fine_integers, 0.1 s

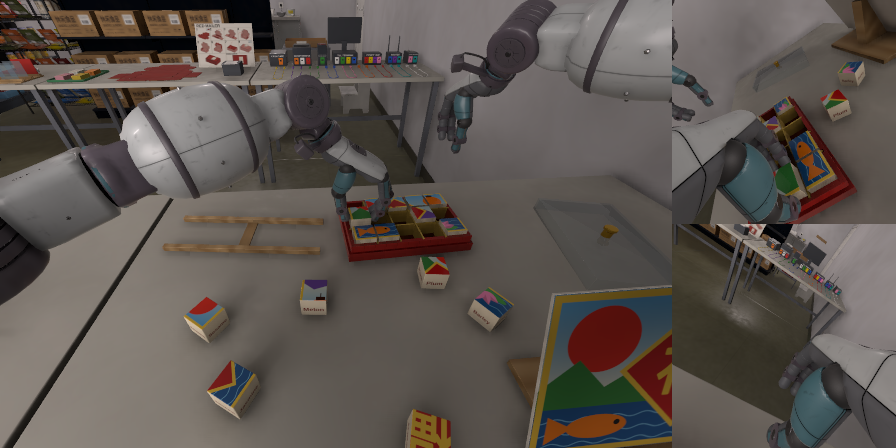R 810 -519 154, 0 0 -100, 95 -31 0, 52, tips 21 21 153, 30 94 155, 6 94 155. L 710 -239 65, 0 1 -100, 19 98 1, 41, tips 22 -26 153, 30 -87 155, 6 -88 154. Base. Camera 267 -28 431, 73 -25 -63, -33 -94 0
80984,-51922,15402,-25394,-18491,-28,5245,2083,2145,15343,2987,9433,15484,604,9428,15488,70984,-23856,6510,-3031,-31225,-106,4149,2205,-2570,15338,3046,-8730,15483,613,-8790,15435,0,0,0

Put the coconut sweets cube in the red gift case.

80972,-51928,15399,-25394,-18491,-30,5260,2100,2073,15344,2984,9437,15482,606,9431,15484,70990,-23851,5977,-3028,-31227,-105,4228,2199,-2656,15326,3041,-8796,15474,614,-8870,15417,0,-4,-1
